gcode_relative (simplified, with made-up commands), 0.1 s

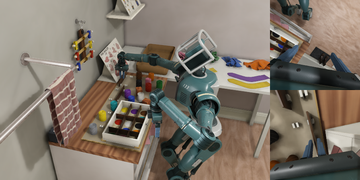R 490 -631 64, 0 0 -100, 94 -35 0, 15. L 351 327 290, -1 -1 -100, 0 100 -1, 110. Base. Camera 561 1368 1210, -8 -84 -54, -100 9 0

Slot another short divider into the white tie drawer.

T1 G91 G1 X0.2 Y-0.3 Z-2.3
